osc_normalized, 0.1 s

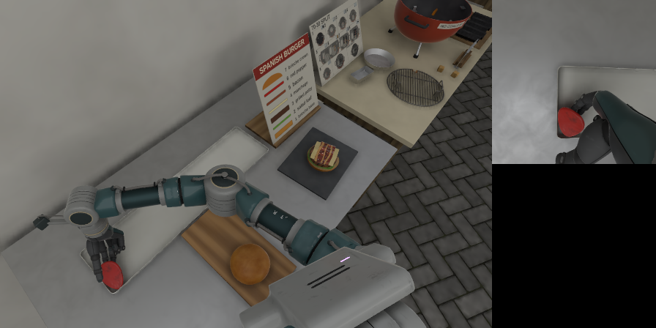R 513 218 64, -65 40 -65, 58 -30 -76, 74, tips 15 2 125, 24 88 125, 6 93 125, -10 40 66, -21 39 59. Base. Camera 127 94 878, 40 -40 -83, -66 -75 4

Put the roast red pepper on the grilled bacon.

[-0.002, 0.001, -0.004, 0.015, 0.004, -0.013, -0.39, 0.000, 0.012, 0.001, 0.000, -0.023, 0.000, 0.000, -0.009, 0.000, 0.000, 0.000, 0.000, 0.000, 0.000, 0.000, 0.000, 0.000, 0.000]
